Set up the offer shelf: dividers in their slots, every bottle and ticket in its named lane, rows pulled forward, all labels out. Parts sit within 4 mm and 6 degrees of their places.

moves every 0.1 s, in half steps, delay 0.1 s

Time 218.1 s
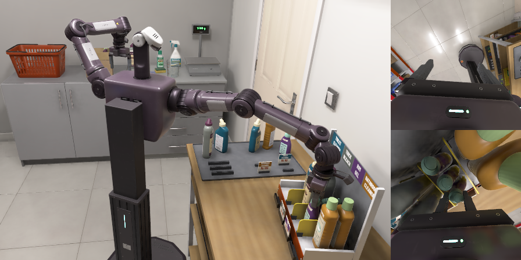C527 R620698488502600505446505416034e552617536 L392642715500600500593500464110e357575649

hold
hold
hold
R498498498500500500500
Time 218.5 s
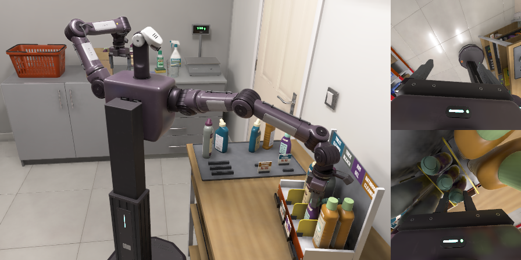C527 R620698488503600505445505416034e552617536 L392642715500600500593500464110e357575649

hold
hold
hold
hold
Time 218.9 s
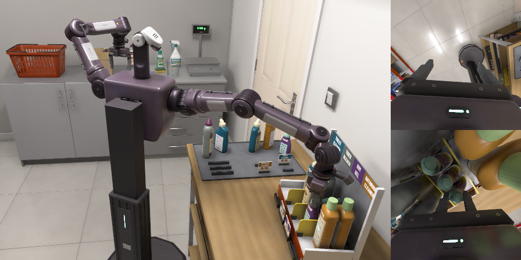C527 R620698488502600505446505416034e553618536 L392642715500600500593500464110e357575649

hold
hold
hold
hold
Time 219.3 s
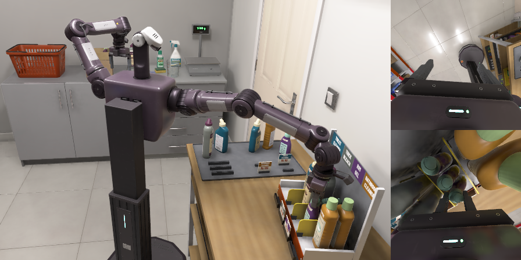C527 R620698488502600505446505416034e552617536 L392642715500600500593500464110e357575649

R496498498500500500514
hold
hold
hold
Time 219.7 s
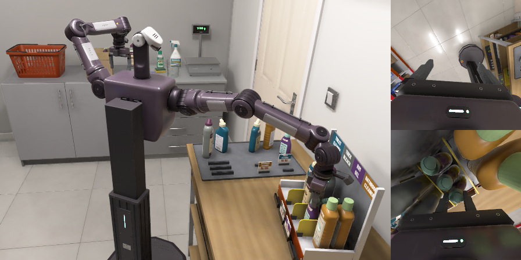C527 R620698488502600505446505416039e552617536 L392642715500600500593500464110e357575649

R498498500
hold
R496492500
R496482498
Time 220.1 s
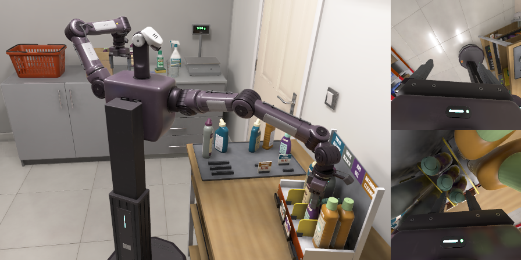C527 R620698488502600505445505416048e553618536 L392642715500600500593500464110e357575649

R496468498
R496452500
R492448501500498500500
R488452501498498498500
